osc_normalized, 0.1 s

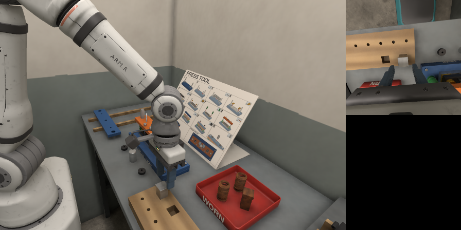R 399 -175 93, 1 0 -100, 0 100 0, 46. Base. Camera 187 -529 490, 48 76 -44, 85 -52 4

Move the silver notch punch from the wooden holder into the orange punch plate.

[-0.006, -0.001, -0.026, 0.000, 0.000, 0.014, 0.17, 0.000, 0.000, 0.000]
